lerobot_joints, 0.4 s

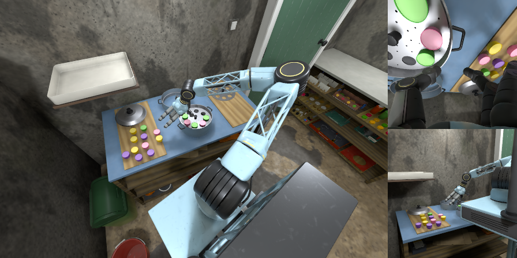R joints 81 73 76 123 -89 49 -52, 630 -185 144, 32 16 -93, -9 99 13, 52, tips 0 -39 176, 30 122 159, 0 36 178, -30 123 159. Torso joints 552. Camera -1 158 925, 48 -37 -80, -61 -79 0
{"j1.pos": 80.9, "j2.pos": 72.6, "j3.pos": 76.2, "j4.pos": 123.4, "j5.pos": -88.6, "j6.pos": 49.0, "j7.pos": -51.6, "grip.pos": 34, "thumb_x.pos": 0.0, "thumb_y.pos": -38.9, "thumb_z.pos": 176.1, "index_x.pos": 30.3, "index_y.pos": 122.1, "index_z.pos": 159.3, "middle_x.pos": 0.0, "middle_y.pos": 36.5, "middle_z.pos": 178.2, "ring_x.pos": -30.3, "ring_y.pos": 122.8, "ring_z.pos": 158.6, "t1.pos": 551.8}

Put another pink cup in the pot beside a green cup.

{"j1.pos": 66.9, "j2.pos": 70.1, "j3.pos": 74.9, "j4.pos": 121.3, "j5.pos": -82.8, "j6.pos": 57.2, "j7.pos": -29.6, "grip.pos": 35, "thumb_x.pos": 0.0, "thumb_y.pos": -39.3, "thumb_z.pos": 176.1, "index_x.pos": 30.3, "index_y.pos": 125.1, "index_z.pos": 156.3, "middle_x.pos": 0.0, "middle_y.pos": 36.2, "middle_z.pos": 178.1, "ring_x.pos": -30.3, "ring_y.pos": 124.4, "ring_z.pos": 157.0, "t1.pos": 552.0}
